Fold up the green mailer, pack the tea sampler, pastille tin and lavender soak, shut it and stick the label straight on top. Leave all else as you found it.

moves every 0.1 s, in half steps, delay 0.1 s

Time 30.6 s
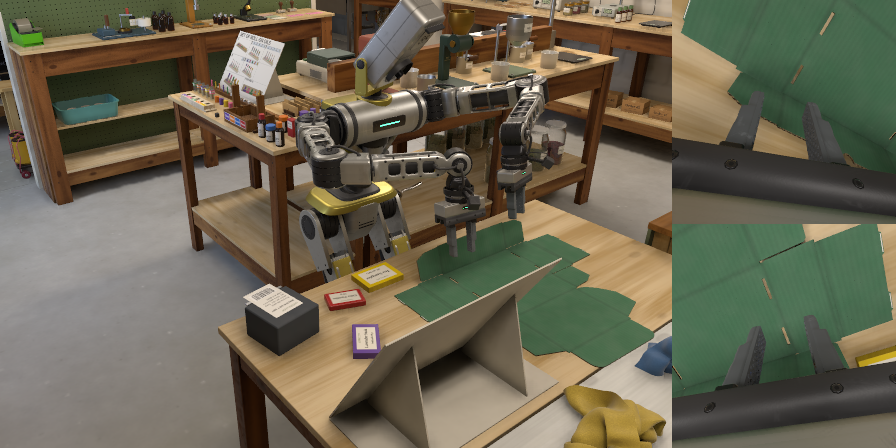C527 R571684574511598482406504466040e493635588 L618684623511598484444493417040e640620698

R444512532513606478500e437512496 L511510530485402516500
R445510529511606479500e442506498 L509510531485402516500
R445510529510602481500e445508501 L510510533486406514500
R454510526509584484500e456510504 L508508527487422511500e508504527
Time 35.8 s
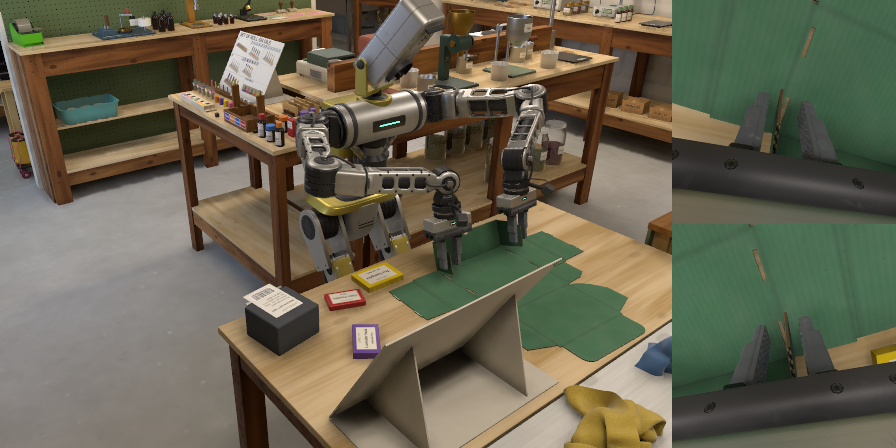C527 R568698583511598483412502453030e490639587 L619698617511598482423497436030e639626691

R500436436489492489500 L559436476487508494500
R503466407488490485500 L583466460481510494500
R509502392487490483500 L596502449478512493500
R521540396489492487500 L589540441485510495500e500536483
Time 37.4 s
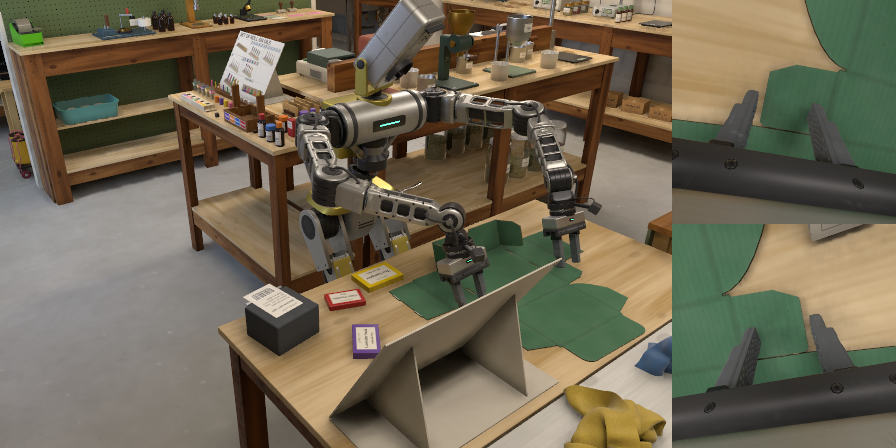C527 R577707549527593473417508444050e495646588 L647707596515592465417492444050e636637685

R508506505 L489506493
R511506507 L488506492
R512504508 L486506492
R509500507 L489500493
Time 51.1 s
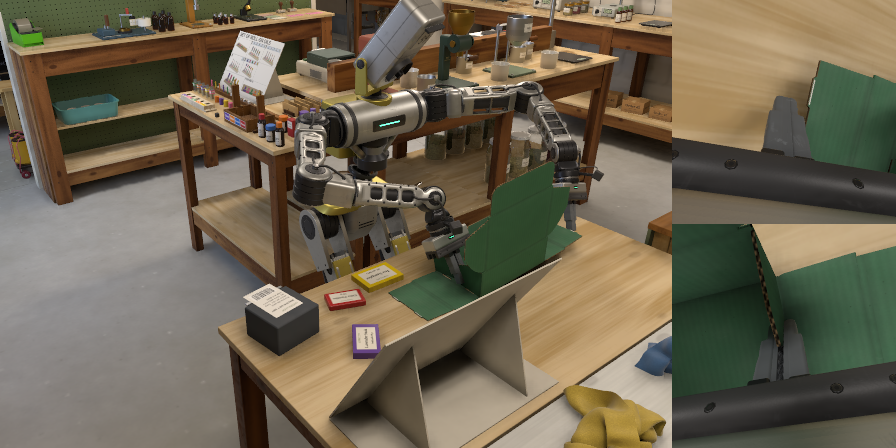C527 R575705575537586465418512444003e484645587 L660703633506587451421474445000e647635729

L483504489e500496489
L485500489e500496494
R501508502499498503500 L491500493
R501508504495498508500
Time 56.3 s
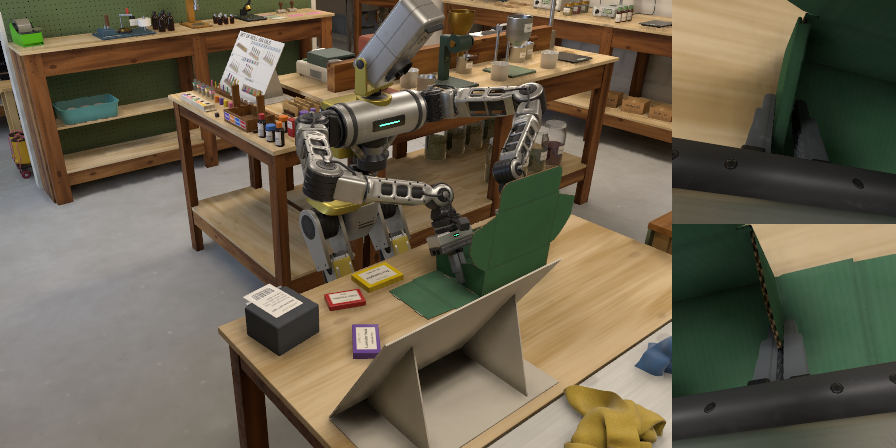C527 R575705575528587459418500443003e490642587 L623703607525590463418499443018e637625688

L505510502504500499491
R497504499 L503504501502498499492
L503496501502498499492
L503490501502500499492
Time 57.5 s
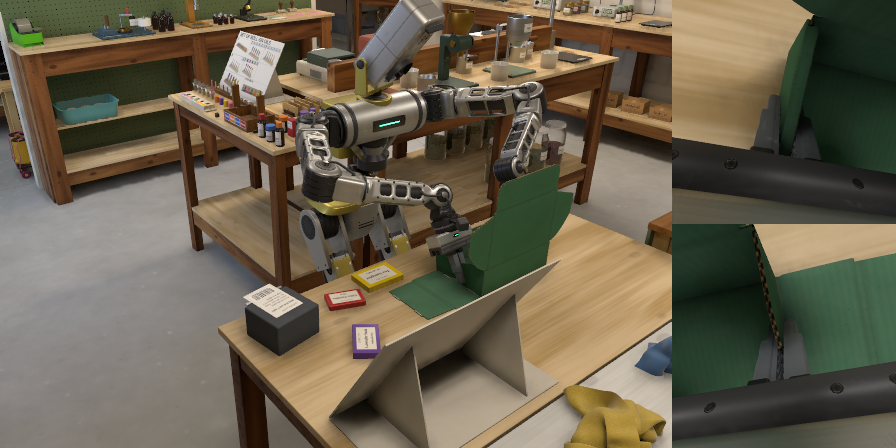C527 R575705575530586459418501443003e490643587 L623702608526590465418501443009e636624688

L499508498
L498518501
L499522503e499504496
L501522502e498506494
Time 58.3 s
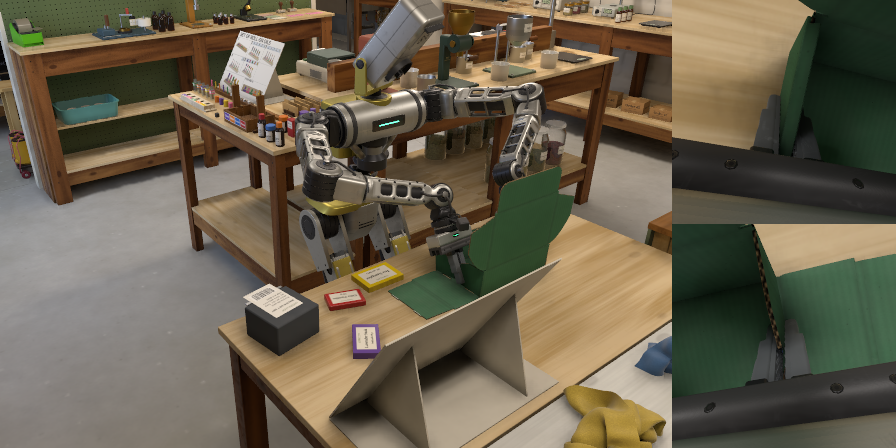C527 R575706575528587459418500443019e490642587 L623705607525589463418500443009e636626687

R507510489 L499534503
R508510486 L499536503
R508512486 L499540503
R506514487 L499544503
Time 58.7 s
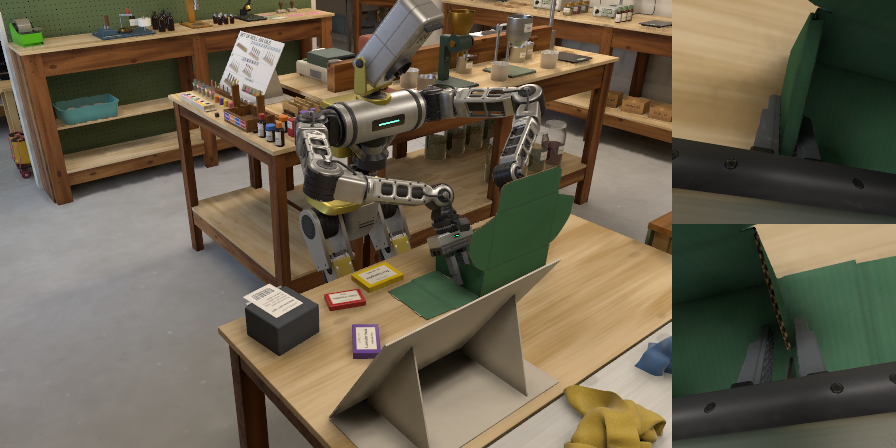C527 R576706575528587459418500443022e491643587 L623706607526589463418500443009e636626687

hold
hold
hold
L501542502
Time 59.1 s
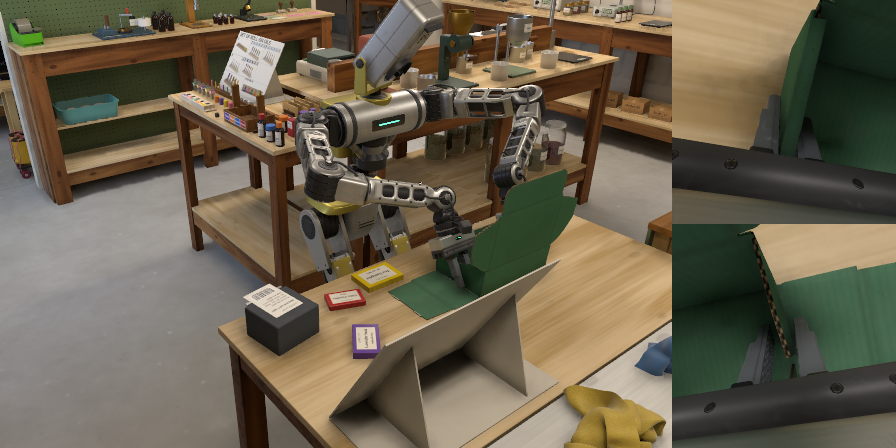C527 R576706573528587459418500443022e491643587 L623706607525590464418500443010e636627686

R502508499 L501546502
hold
hold
hold
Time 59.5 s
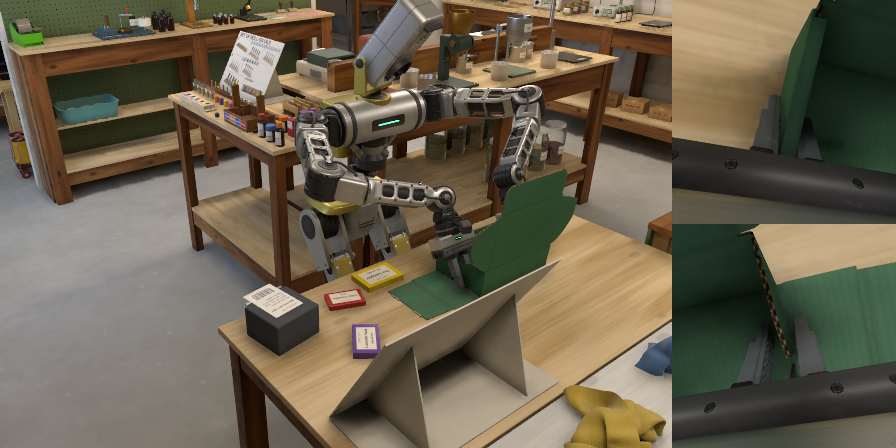C527 R576706573528587459418500443022e491643587 L623706607525590464418500442010e636627686

hold
hold
hold
L501548502
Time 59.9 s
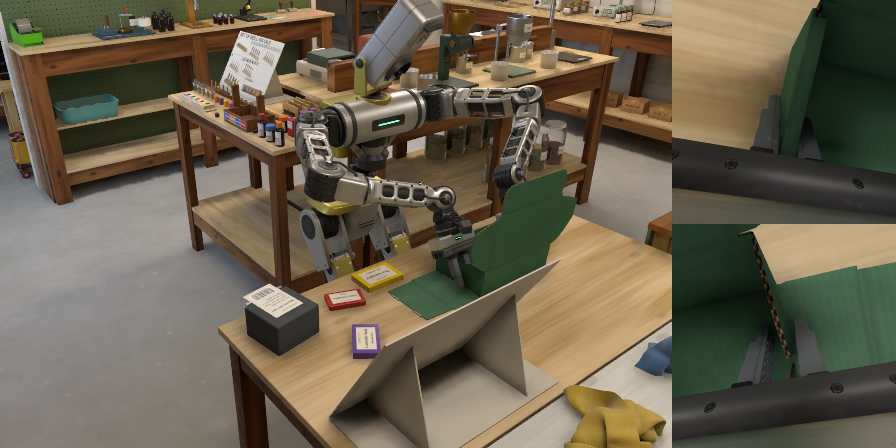C527 R576706573528587459418500443022e491643587 L623707607525590464418500443010e636627686

L501550502
hold
hold
hold
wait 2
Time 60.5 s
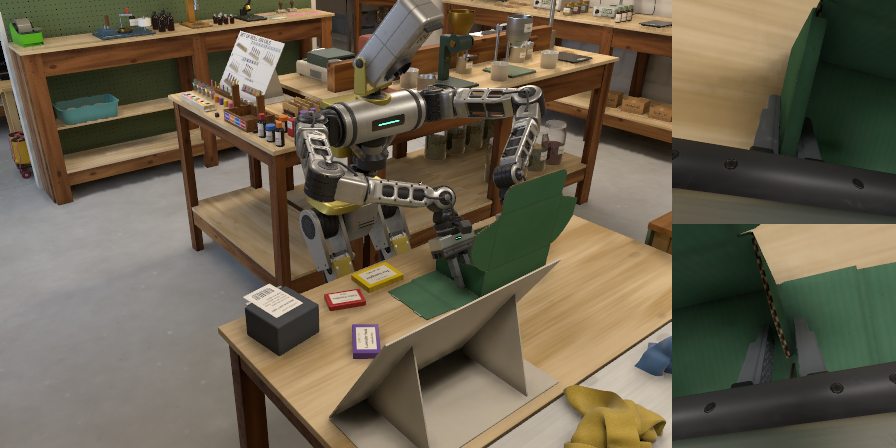C527 R576706573528587459418500443022e491643587 L623707607525590464418500443010e636627686

R493484511498498501504 L501532502
R484456521500498500508 L501516502
R468426516500500500500 L501512502
R450410504503502501500
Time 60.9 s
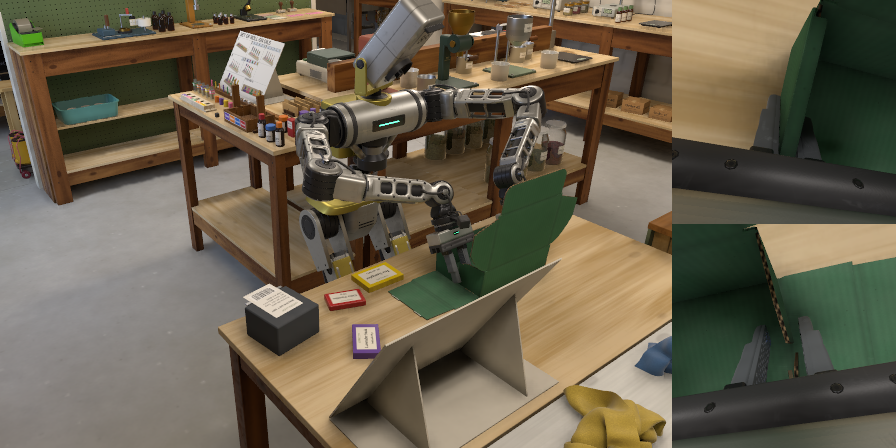C527 R574702576528587459418499442030e489641587 L623707607525590464418500443010e636627687

R434420473505500502500e430454501
R426438445508500504470
R420460430511500500500 L501512502496500501500
R420480423513500495500 L501510502494500507500
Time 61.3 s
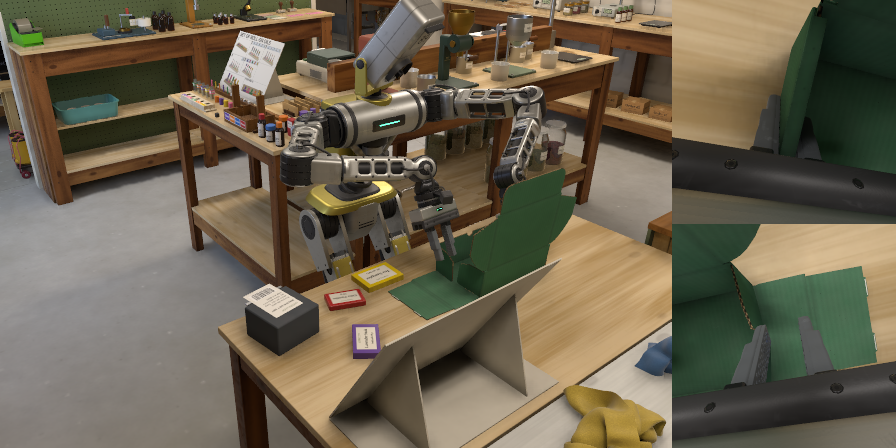C527 R561685571527588462418500443018e475633587 L623707607524590464418500443009e636627687

R425516426516500485500 L501510502491500510500
R433548429517500477500 L501510502491500510500
R443576440515500477500 L501510502492500507500
R459586453512500481500e461532517 L501510502493500505500
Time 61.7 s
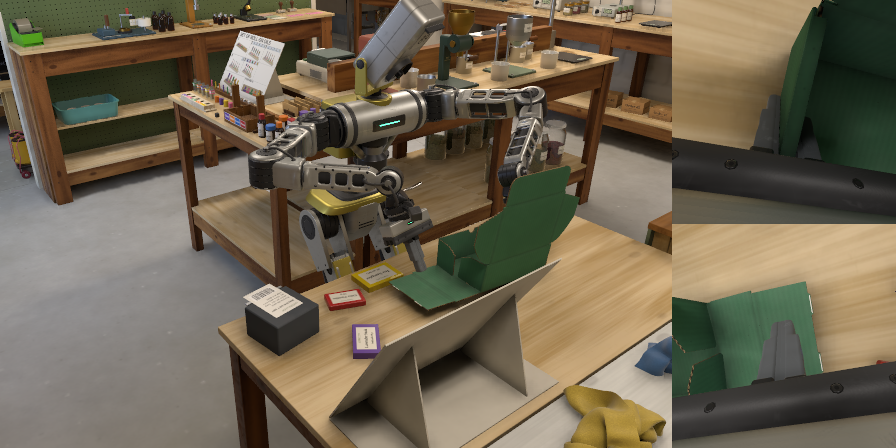C527 R545687555536589472419515443000e456637591 L623707608518590460418491443009e639628691

R481580477507500489500e486524507
R499564496e504516499
R512538508 Le499502498
R517510511e509504496
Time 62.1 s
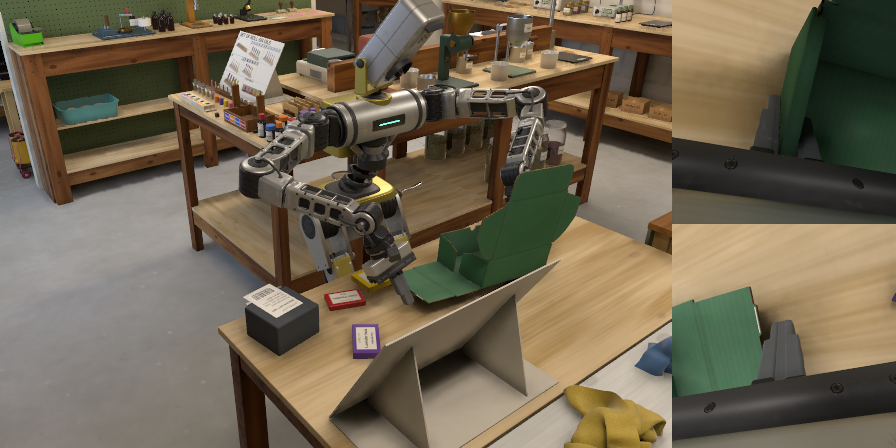C527 R540704549544587478421526444000e452643593 L623707608516590459419488443009e639629692

R517500511
R512502508 L500512500499500498500
R509500507 L500512500504500492500
L499512498506500487500
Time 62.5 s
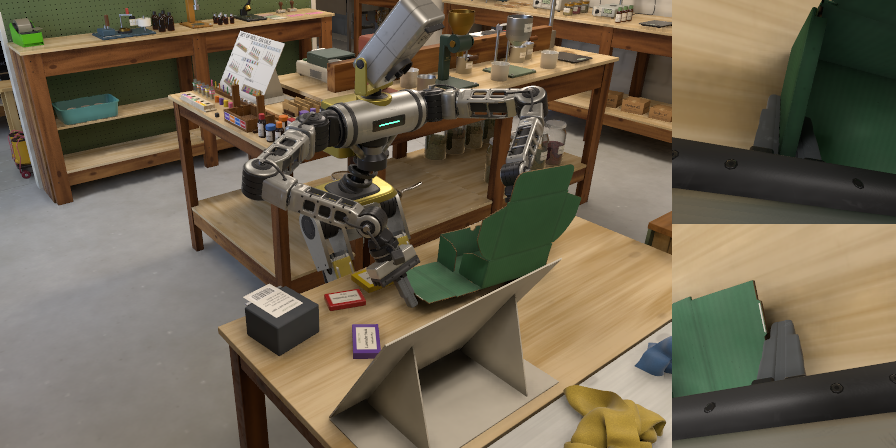C527 R542705551544587477421525445000e453643592 L623707608516590459419488443009e639628692

L497512499507500485500
R508498504502500499500 L499512498506500487500
R514470510 L500510500503500490500
R523440517503500497500
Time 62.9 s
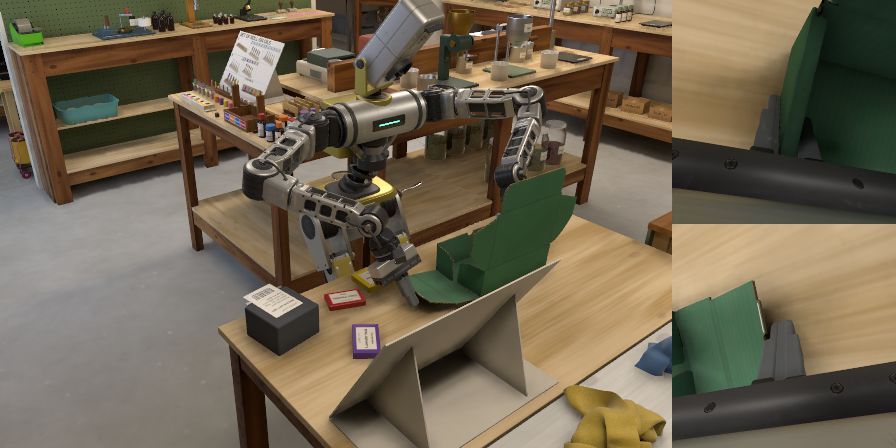C527 R543705552544587477421526445000e454643592 L623707608524590464418499443009e637627687

R540422526505500492500
R551420532507500489500
R560426541507500489500
R564438544507500491500e532478488 Le499504498
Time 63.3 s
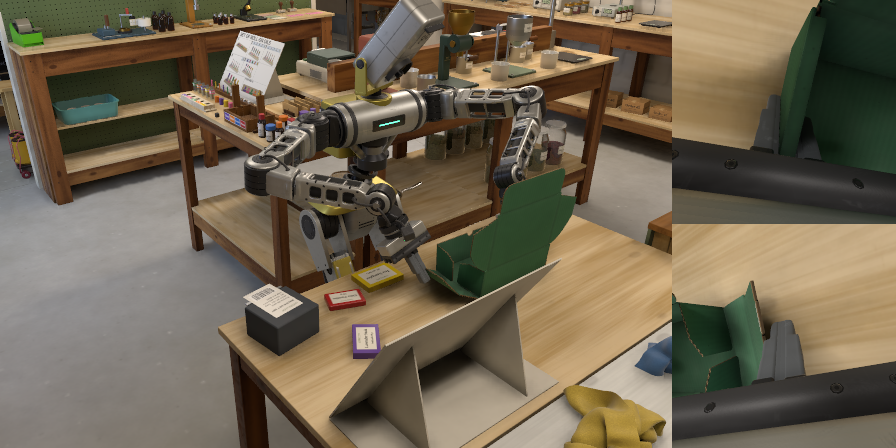C527 R550690557549585480422532446000e456640591 L623707608525590465418500443009e636627687

R558456540507500491500e533482490
R549470533505500492525
R545484530506498493500
R545492530504498494540
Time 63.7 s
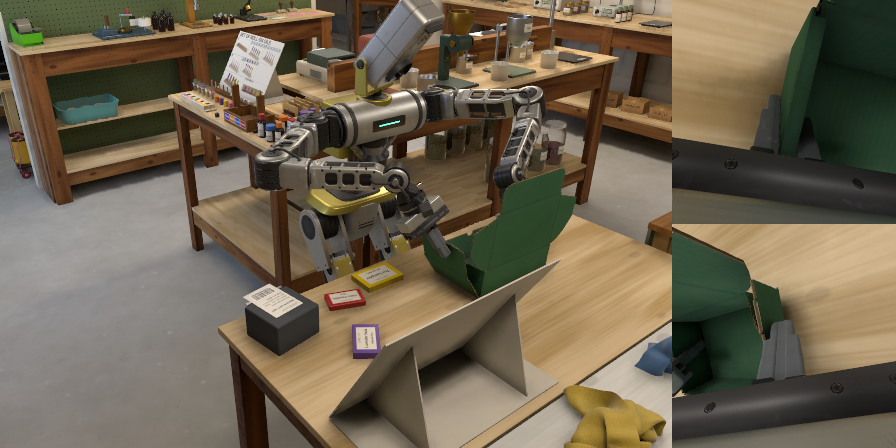C527 R562679565554582484424540448002e462636589 L623707608525590465418500443009e636627687

R542502527501500497525
R540510526500500500527
R541524529
R544532533
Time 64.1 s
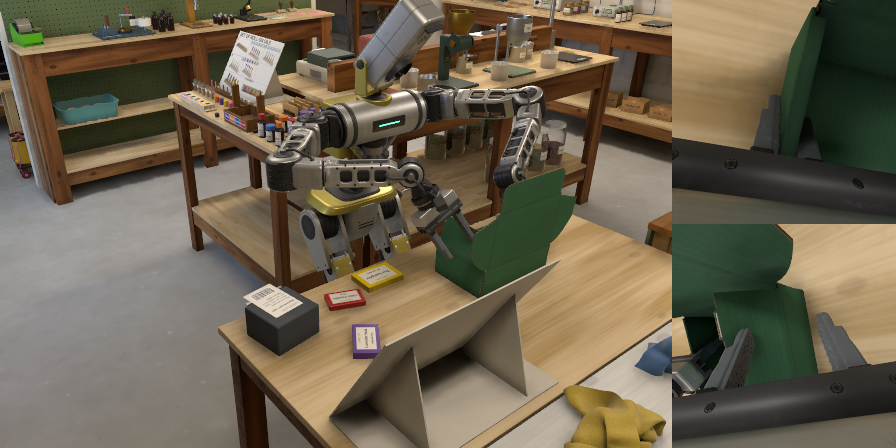C527 R572679572556582486425542448069e469636588 L623707608525590465418500443009e636627687

R540542528e533510496
R531550520500500500496e529510498
R517554511496500506500e525516499
R503554503490500514500e530514500
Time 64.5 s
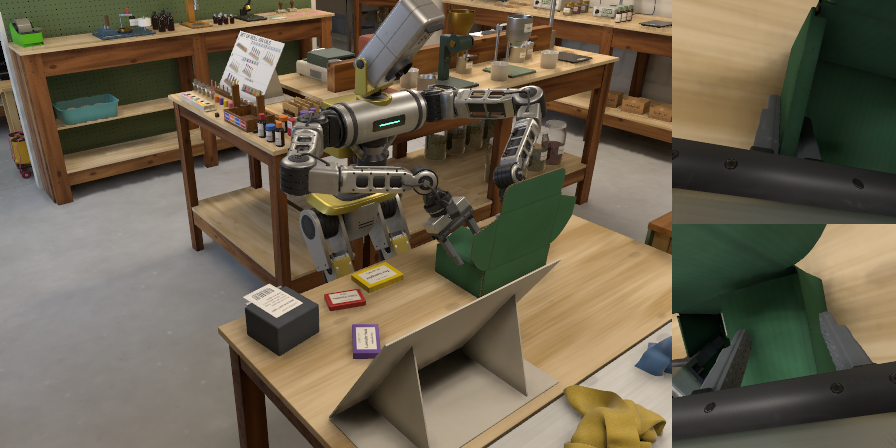C527 R580687577556581486426542448065e477639587 L623707608525590465418500443009e636627687

R497546499482500526500e547496500
R495538498475500537489
R493530494470500545500
R490530491469500548490
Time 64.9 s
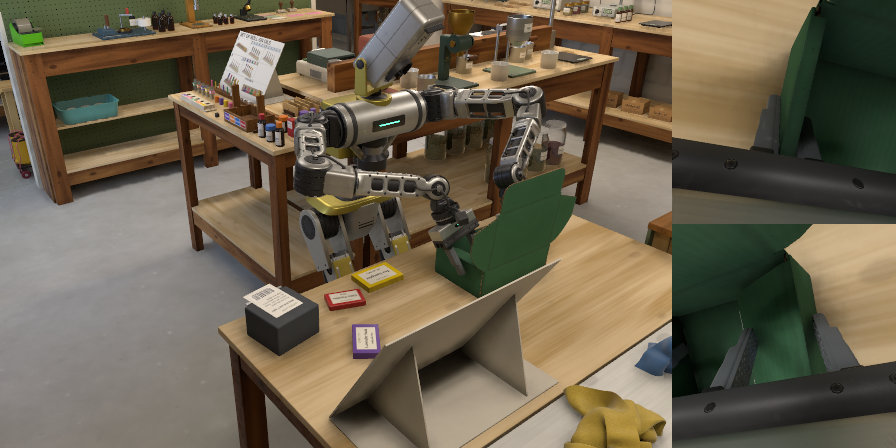C527 R580697578541588475420521444054e486639587 L623707608525590465418500443009e636627687

R487524488475500537489
R485520489484500521490
R485514489496500506500
R491510493503500497486
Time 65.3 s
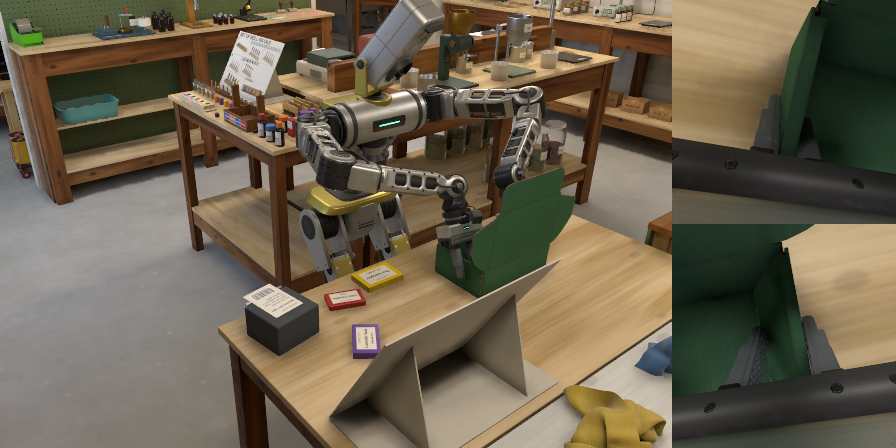C527 R578702576518589458418490443034e498636589 L623707608525590465418500443009e636627687

R491504493509500490500
R493504494510500488490
R496502495505500492490
R496502495502502499490
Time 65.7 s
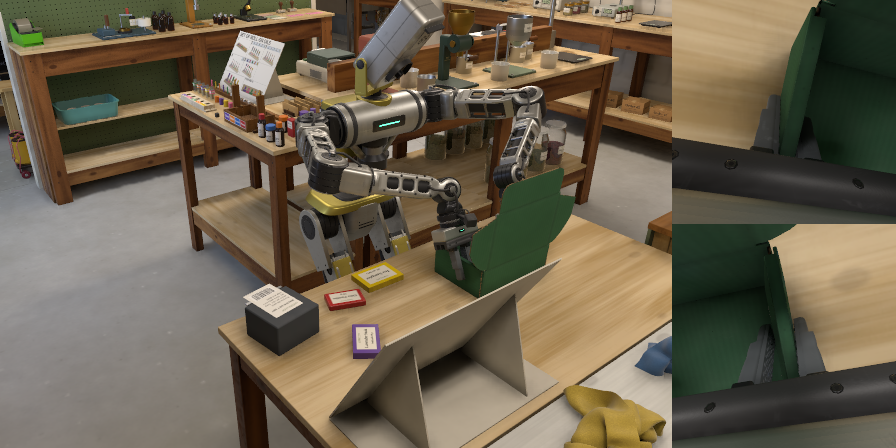C527 R576702575525590464418499442020e493638587 L623707607525590465418500443009e636627687

R496502495501502502491
R499504496499500503500
hold
hold
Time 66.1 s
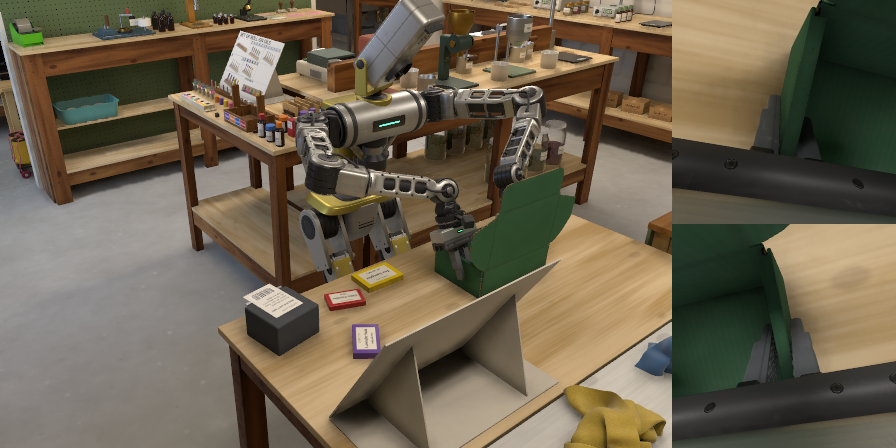C527 R576702575526590465418501443014e492638587 L623707607525590465418500443009e636627687

hold
R499500496
R499496496
R499494496
R499494498
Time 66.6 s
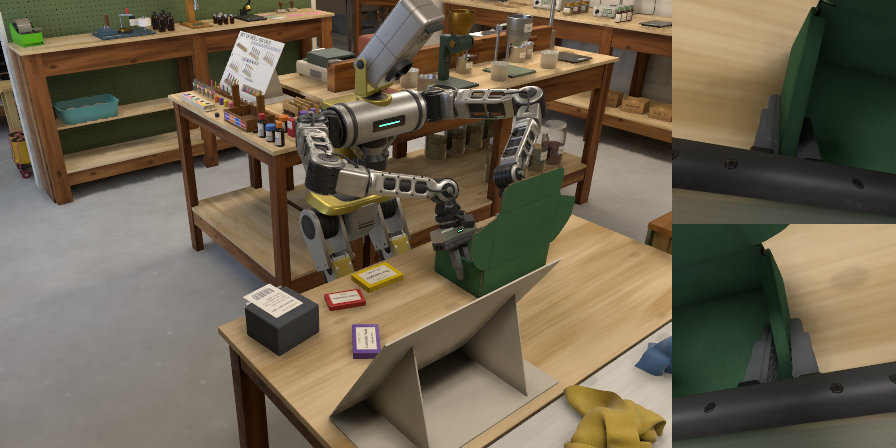C527 R576702575525590465418501443013e492638587 L623707607525590465418500443009e636627687

R499496498498500501490
hold
hold
R503496501500498500495
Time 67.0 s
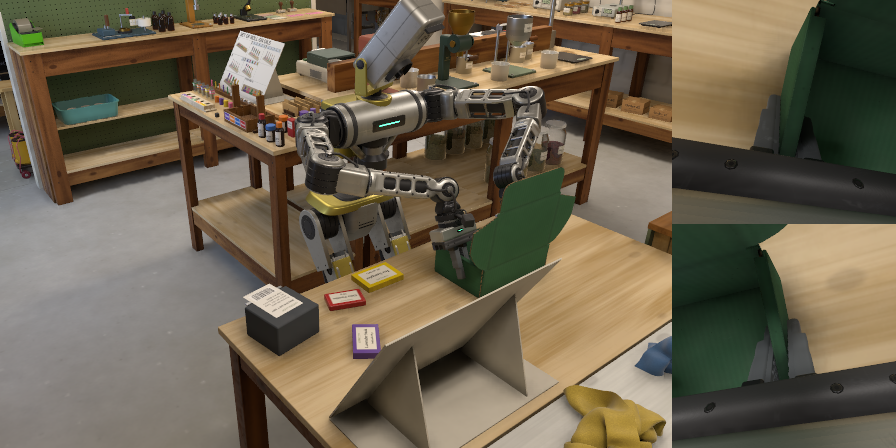C527 R576701574524590464418500443009e492638587 L623707607525590465418500443009e636627687

hold
hold
hold
R501510502501498497506e500498500
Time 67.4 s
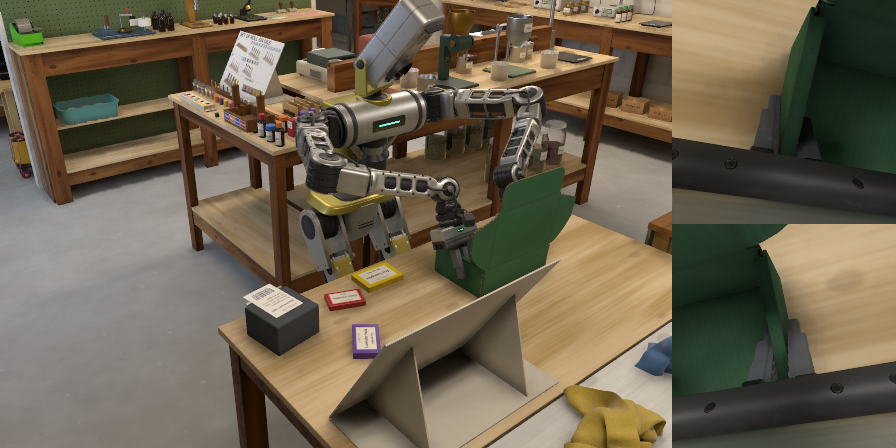C527 R576701574524590463418499443009e492638587 L623707607524590464418500443009e636627687

R501520502
R501524502
R501532502
R501538502503500501504
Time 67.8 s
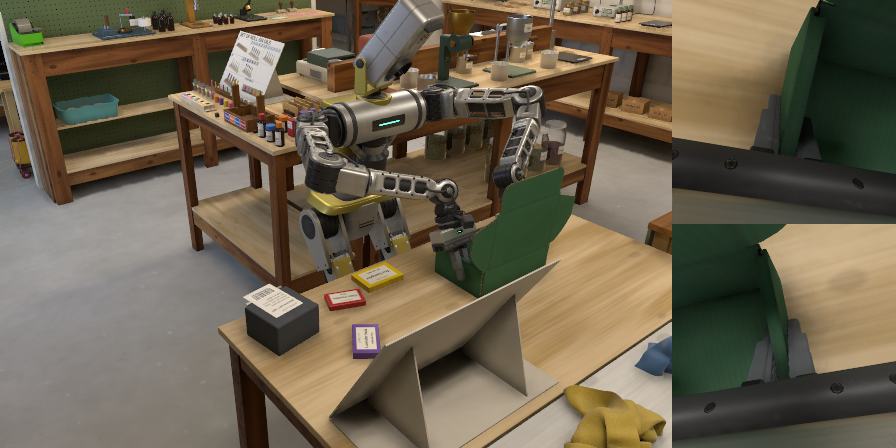C527 R576703574526589463418500443010e492638587 L623707608525590465418500443009e636627686

R499538503503500501506
R499540503503498503505
R501538502
R501530502
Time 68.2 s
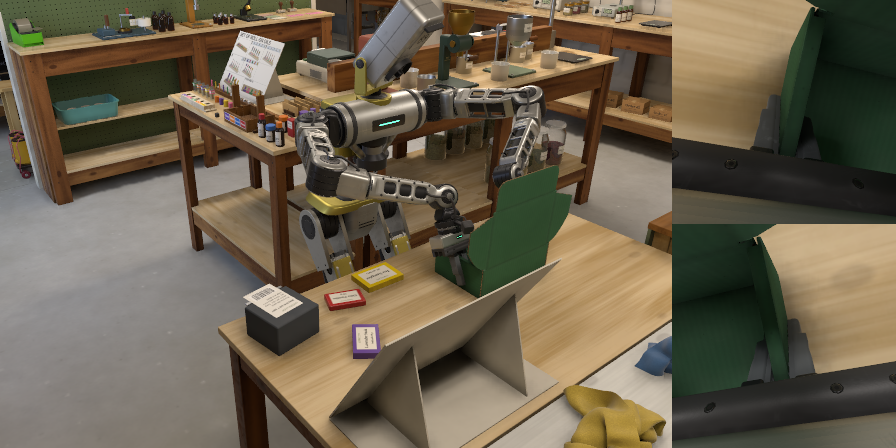C527 R576706574525590463418500443010e492640587 L623707608525590465418501443009e636627686

R501532502
R501536502
R501538502
R501540502
R501540502
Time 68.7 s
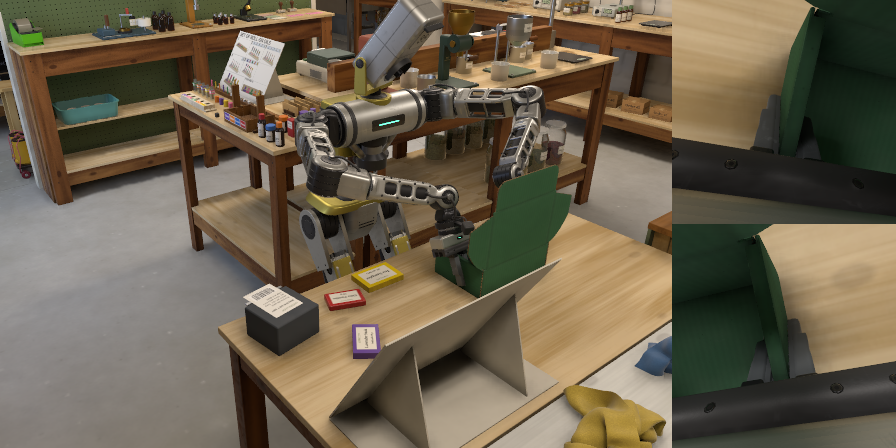C527 R576706574525590463418500443010e493640588 L623707608525590465418500443009e636627686

hold
R501540502
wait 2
R501518502 L502502499497500499500
R498500501 L499496498
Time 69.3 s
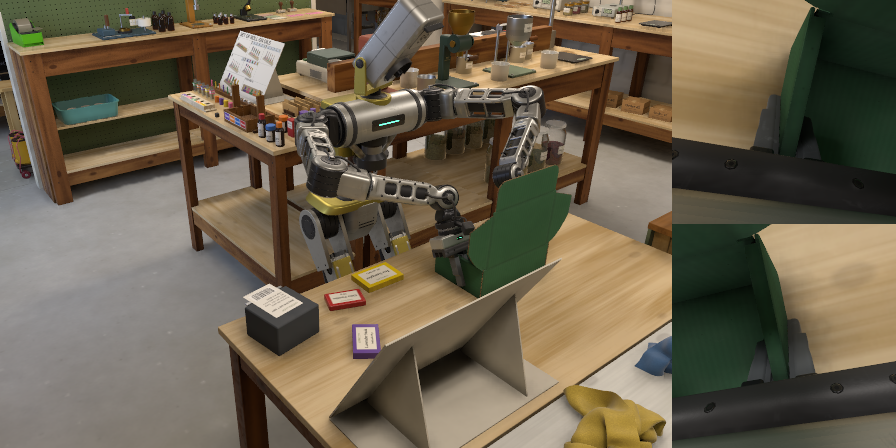C527 R576707574525590464418500443009e493640588 L623707608525590465418500443009e636627686

R491494499 L492494496
R482494496499500498500 L483494494e491490488
R469498490 L468498489500500500500e486492480
R462502489 L461502487e485500476
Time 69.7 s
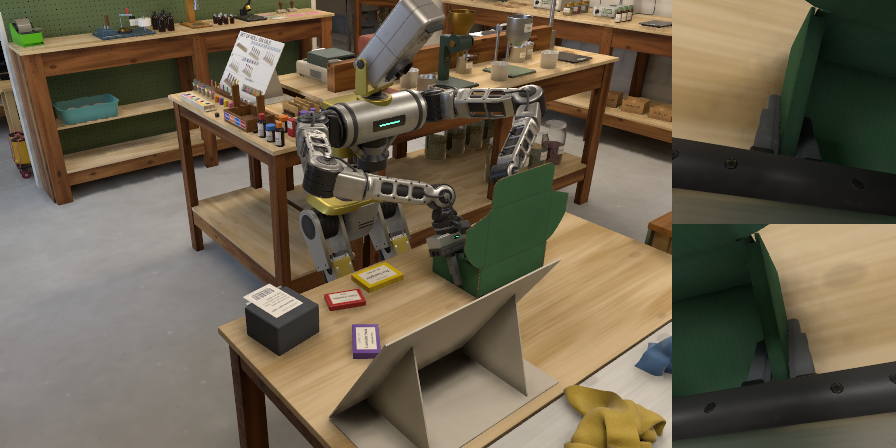C527 R573706574525590464418500443009e490640587 L620706607525590464418500443009e636626686

R467502491 L466502489e485500478
R477500496 L478500493
R489500498 L490500495
R496500500500500500517 L496500500500500500517
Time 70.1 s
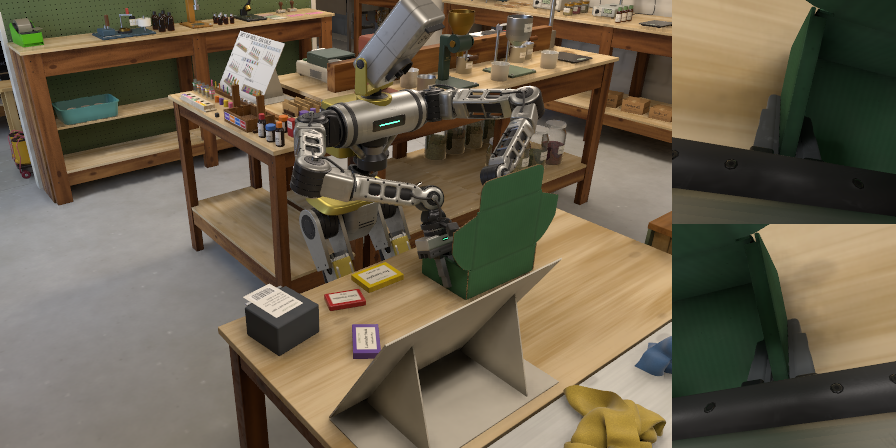C527 R567706572525590464418500443009e483639587 L614706605525590464418500443009e633626682

R500498500 L500498500
R499488503 L499490503
R492466512e491476499 L493466511e501496504
R483440523 L484440525e507462523
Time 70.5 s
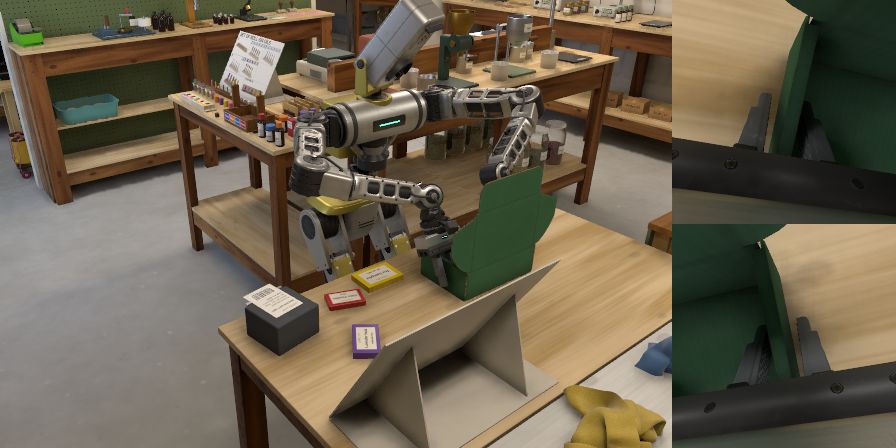C527 R566704572525590464418500443026e482639587 L613704605525590464418500443026e633625682

R477416534 L477416536e503440531
R474408538 L475408537e502442533
R483440523501500502500 L482442526
R494480507 L495482508
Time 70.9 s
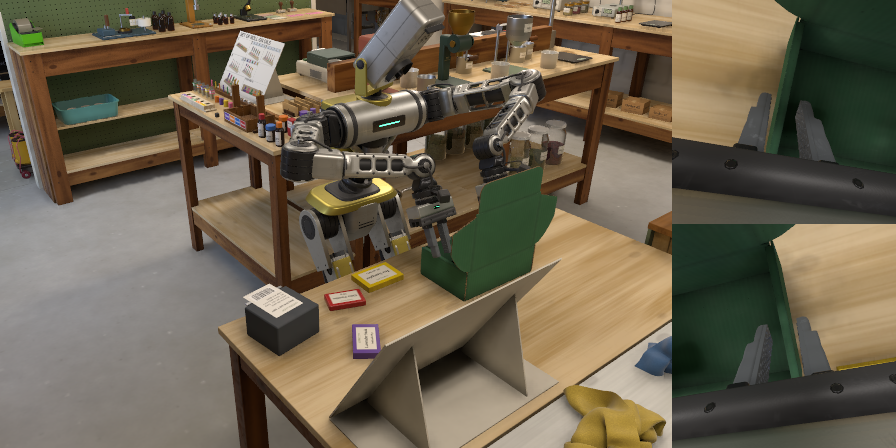C527 R561686579526590464418501443026e477630587 L609686612525590463418500443026e634615688

R500502500 L500502500
hold
R496500501502504499540 L501498504500500500514
R481498501506522498540 L513490518503500501500
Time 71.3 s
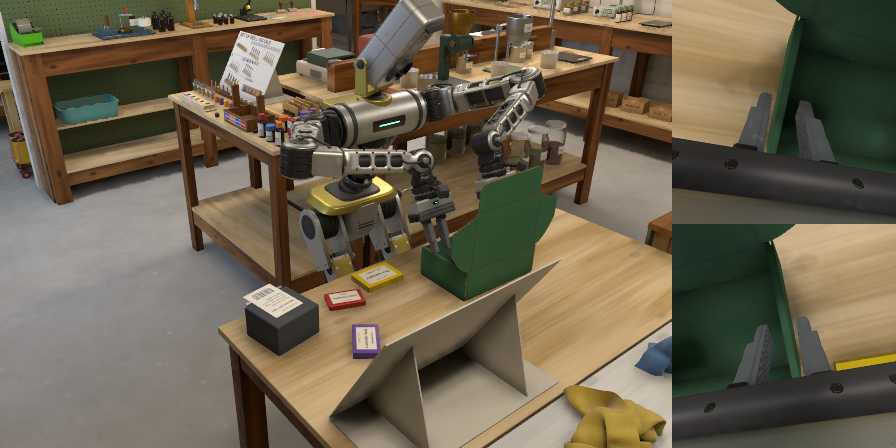C527 R561685580525590464418500443026e477629587 L608685613525590464418500443026e634614689

R463496503514544497540 L526478540505500502500
R441494507522568496533 L539464564506500504500
R425492511528584496500e465496504 L549456580507500506500e531486595
R419490513530592495500e458494507 L554452587508500505500e526488603
